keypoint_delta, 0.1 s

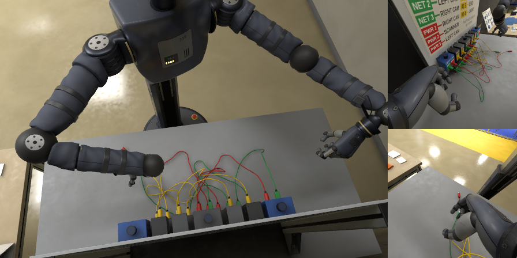R -241 925 218, -33 86 -39, -40 25 88, 30, tips 15 12 125, 15 71 126, 7 44 74, -10 41 66, -21 40 59. L 443 811 301, -41 88 23, 49 0 87, 16, tips 17 -25 106, 17 -69 107, 7 -44 74, -10 -40 66, -22 -40 59. Base. Camera 1108, 1 91 41, 100 -1 0

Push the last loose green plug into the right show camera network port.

R504507494479505523499499509t500510500i500497500m500500500r500500500l499500500 L500500500502500504498500496t500500500i500500500m500500500r500500500l500500499
